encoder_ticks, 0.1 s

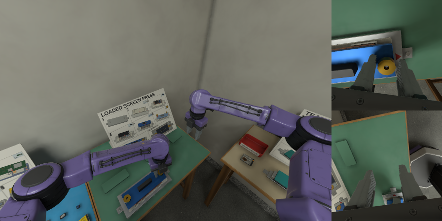R joints 106 60 75 101 -49 -106 -38, 510 -291 175, 0 0 -100, -93 -37 0, 44. L joints 83 2 82 83 -67 -97 -65, 433 -94 49, 0 0 -100, 6 -100 0, 38. Torso joints 741. Base. Camera 132 -26 670, 75 -24 -62, -30 -95 0
3255,2731,2899,3201,1490,842,1611,44,2987,2075,2979,2995,1285,945,1308,38,741,0,0,2048

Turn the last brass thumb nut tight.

3256,2731,2899,3201,1492,841,1612,44,3034,2066,2933,2994,1316,995,1699,38,740,0,0,2048
